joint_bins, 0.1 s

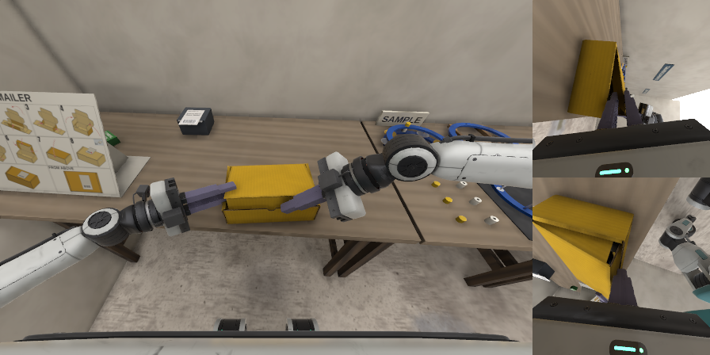R joints 95 57 -106 126 99 -38 145, 381 -53 870, 9 67 -74, -99 -4 -16, 0. L joints 5 62 -32 122 134 -20 19, 426 91 882, 46 -88 -13, 27 -1 96, 15. Torso joints 287. Base. Head 0 49. Camera 147 0 1253, 66 0 -75, 0 -100 0

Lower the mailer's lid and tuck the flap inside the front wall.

128 128 128 128 129 128 128 0 121 134 141 128 137 118 123 0 128 128 128 128 128 128
